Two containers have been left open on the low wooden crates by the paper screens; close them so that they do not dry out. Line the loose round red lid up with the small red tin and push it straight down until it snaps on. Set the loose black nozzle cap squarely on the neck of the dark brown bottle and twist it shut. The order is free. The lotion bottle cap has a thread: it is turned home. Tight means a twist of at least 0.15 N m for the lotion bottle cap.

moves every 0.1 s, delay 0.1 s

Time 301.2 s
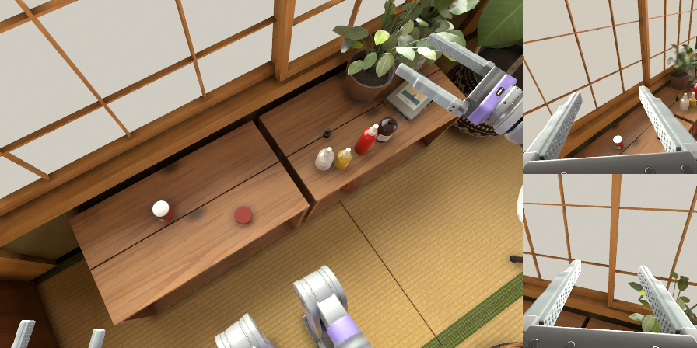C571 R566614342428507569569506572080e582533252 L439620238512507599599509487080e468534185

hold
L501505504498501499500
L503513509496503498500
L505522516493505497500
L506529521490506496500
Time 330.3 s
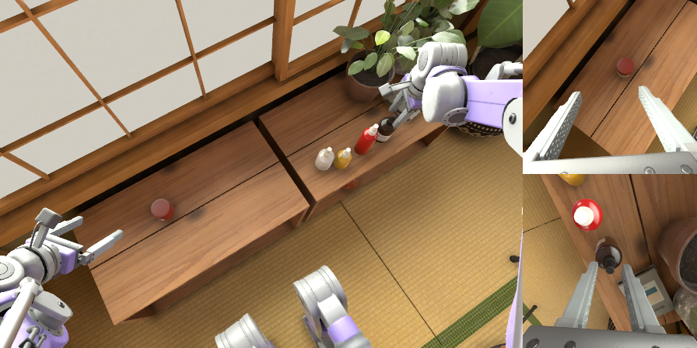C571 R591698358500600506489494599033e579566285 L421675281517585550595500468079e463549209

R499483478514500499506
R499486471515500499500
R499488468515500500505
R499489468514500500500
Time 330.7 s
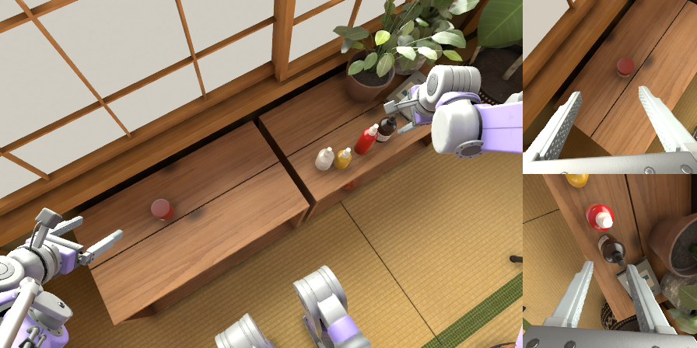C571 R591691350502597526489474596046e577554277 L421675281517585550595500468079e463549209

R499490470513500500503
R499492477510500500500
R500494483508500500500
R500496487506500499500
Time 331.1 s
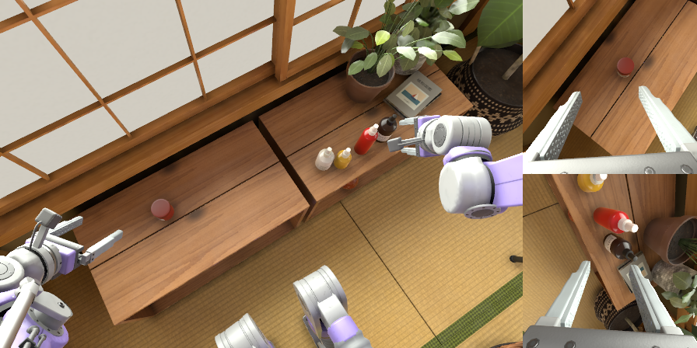C571 R590686337502590544489456589054e576548272 L421675281517585550595500468079e463549209

R500497490504500499500
R500499495
R500500499
hold
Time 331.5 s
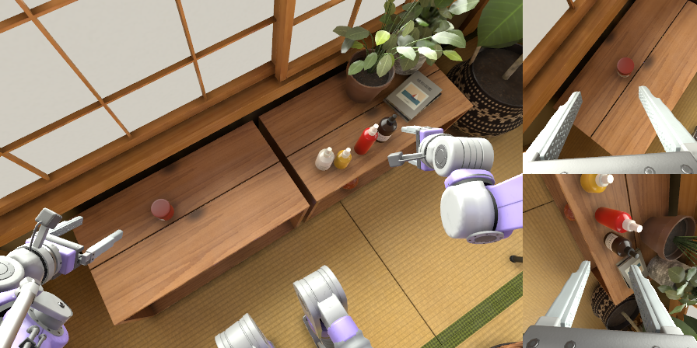C571 R590685333503586550488451586054e576548271 L421675281517585550595500468079e463549209

R500500500
hold
hold
hold
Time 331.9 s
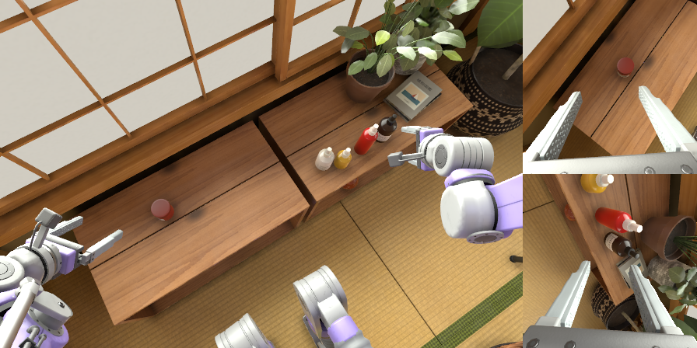C571 R590685333503587550488451586054e576548271 L421675281517585550595500468079e463549209

hold
hold
hold
hold
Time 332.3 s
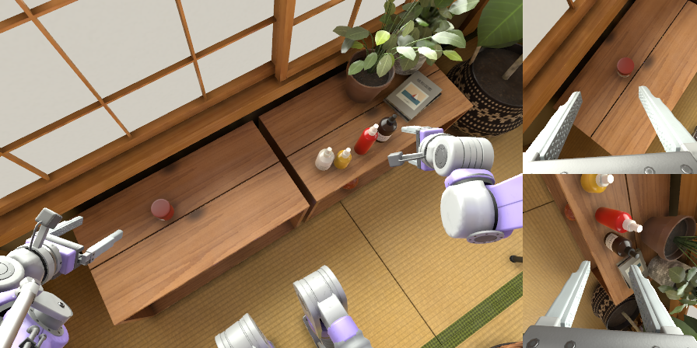C571 R590685333503587550488451586054e576548271 L421675281517585550595500468079e463549209

done
